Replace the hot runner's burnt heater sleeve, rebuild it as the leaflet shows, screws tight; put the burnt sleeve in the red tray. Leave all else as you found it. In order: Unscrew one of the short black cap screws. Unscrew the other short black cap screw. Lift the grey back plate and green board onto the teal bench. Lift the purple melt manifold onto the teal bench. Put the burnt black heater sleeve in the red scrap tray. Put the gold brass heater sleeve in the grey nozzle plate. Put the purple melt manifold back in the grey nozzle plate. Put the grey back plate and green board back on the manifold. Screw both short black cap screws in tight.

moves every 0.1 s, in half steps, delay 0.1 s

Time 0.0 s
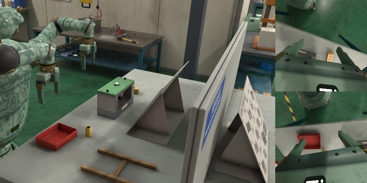C523 R406633526499600500527500596110e396565455 L435624618501600500527500596110e381579665

hold
R498494499 L498496499e493484497
R497484501e487472505 L497486501e483450489
R497472501e476452510 L496472500e477424484
R496462500e475446509 L495460502e477416482
R496454500501500498500e474444506 L497452501499500497500e478414480
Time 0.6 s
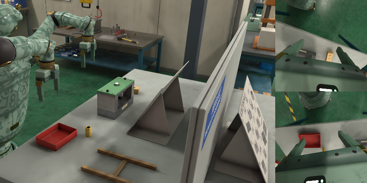C523 R405627526499600500527500596110e391557457 L434619618500600500527500596110e376564662

R498452499e475444507 L498450499e482420481
R498456499e480452507 L498456499e490434487
R500460500e484456506 L500460500e493440491
R500460500e484458506 L500460500e495442491
R500458500e484456506 L497458501e495444491
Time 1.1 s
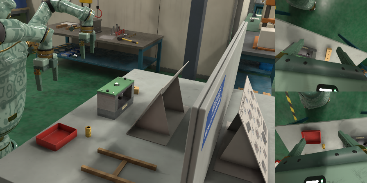C523 R405614526500600500527500596110e386543458 L434605618501600500527500596110e373545658

R498458499e484456506 L498458499e495444491
R498458499e486458507 L498458499e496444490
R500460500e487458505 L500458500e497448492
R500460500e489458506 L500460500e499448493
R500458500e489458506 L500458500500500500500e499446493
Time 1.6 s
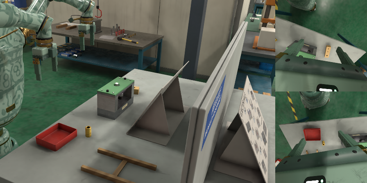C523 R405603526500600500527500596110e382531460 L434595618501600500527500596110e372529655

R498458499e489458506 L500458500e499446491
R498460499e489458506 L500460500e498448490
R501462498e491460505 L500462500e499452493
R501462498e491462505 L500462500e500452494
R501470498499500502500e495464507 L500468500500500500500e502454494
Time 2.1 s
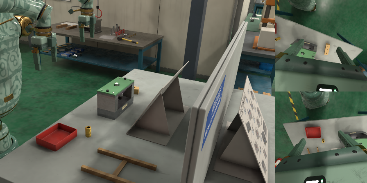C523 R405592526500600500527500596110e379519461 L435583618501600500527500596110e372515653

R500482500e498476506 L500480500e503464493
R500492500
hold
hold
hold
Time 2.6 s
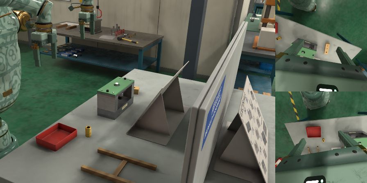C523 R406590526499600500527500596110e378517461 L435582618501600500527500596110e372511652

hold
R500498500
B501504499
B503511498
L501500503499500502500 B504518497
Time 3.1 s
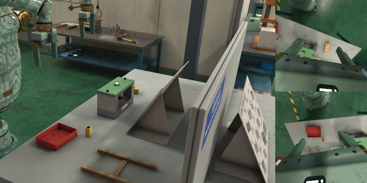C523 R407590528499600500527500596110e379516463 L437581620501600500527499596110e374511654

B506525495
B508532494
B510538493
B511544491
B512549490
